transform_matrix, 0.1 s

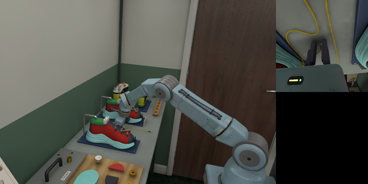R 670 -311 16, 16 -2 -99, -10 -99 0, 14. Camera 367 722 630, 19 -92 -33, -97 -22 7
matrix: 0.981 -0.104 0.165 0.670 -0.102 -0.995 -0.020 -0.311 0.166 0.003 -0.986 0.016; gripper: 0.014

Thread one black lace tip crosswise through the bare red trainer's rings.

matrix: 0.983 -0.122 0.137 0.664 -0.120 -0.993 -0.020 -0.311 0.139 0.003 -0.990 0.028
